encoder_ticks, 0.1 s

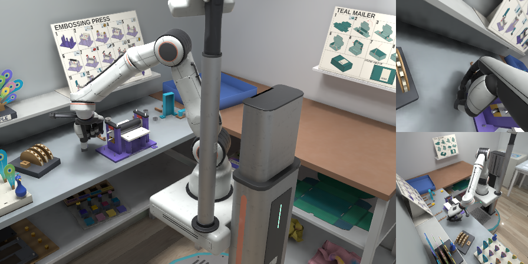R joints -27 16 114 -63 52 86, 602 158 25, -1 1 -100, 80 -60 -1, 7, tips 25 45 154, 25 85 156, 9 61 95, -14 58 85, -30 58 77. Torso joints 401. Base. Camera -752 971 889, 60 -66 -46, -73 -68 2
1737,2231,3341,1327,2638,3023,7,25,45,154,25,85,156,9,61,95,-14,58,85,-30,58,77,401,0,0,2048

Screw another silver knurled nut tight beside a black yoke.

1754,2181,3309,1403,2678,2869,0,26,53,151,26,76,153,9,61,91,-15,59,81,-30,59,74,401,0,0,2048
